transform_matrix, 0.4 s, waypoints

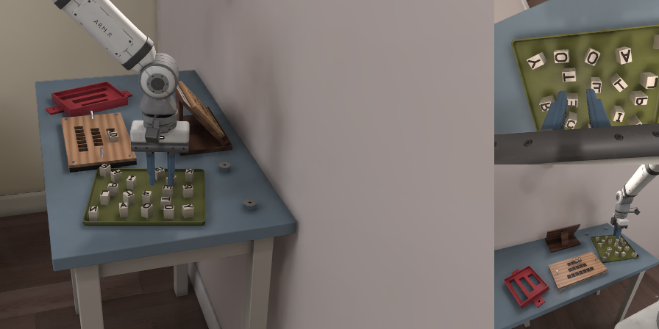R 563 -124 924, 0 1 -100, -97 25 0, 26. Base. Camera 368 -1226 1596, 28 82 -49, 95 -30 5
matrix: -0.246 -0.969 -0.001 0.563 -0.969 0.246 0.008 -0.124 -0.008 0.003 -1.000 0.924; gripper: 0.026
base: 0.000 0.000 0.000

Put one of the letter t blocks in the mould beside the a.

matrix: -0.263 -0.965 -0.001 0.568 -0.965 0.263 -0.001 -0.143 0.001 0.001 -1.000 0.911
